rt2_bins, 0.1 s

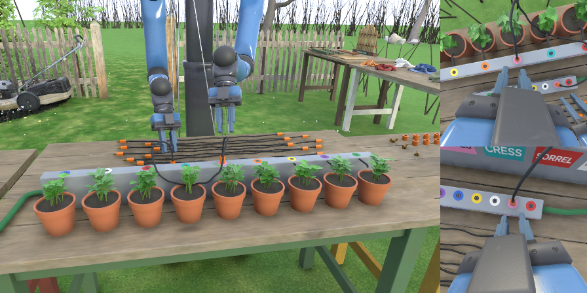R 541 -188 85, 55 7 -83, 28 -95 10, 24. L 667 -19 200, 52 -7 -85, -35 -93 -13, 24. Base. Camera 1506 -200 518, -90 18 -40, 18 98 2

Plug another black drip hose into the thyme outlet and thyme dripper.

0 123 127 132 119 136 136 189 123 138 130 136 135 121 189 128 128 128
